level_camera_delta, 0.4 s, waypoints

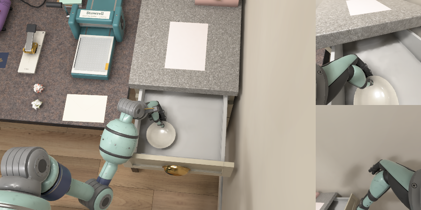R -60 979 -46, 16 51 85, 98 1 -19, 96, tips 15 -12 123, 21 106 124, 4 106 125, -13 107 122. L -73 1427 575, 37 84 -38, -10 -37 -92, 1, tips 16 -39 125, 24 -55 126, 6 -55 125, -10 -40 66. Camera 1455, -6 91 41, 100 6 0

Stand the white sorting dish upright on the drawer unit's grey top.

R500500500 L500492501500500500499t503469484i497515493m500513492r500500497
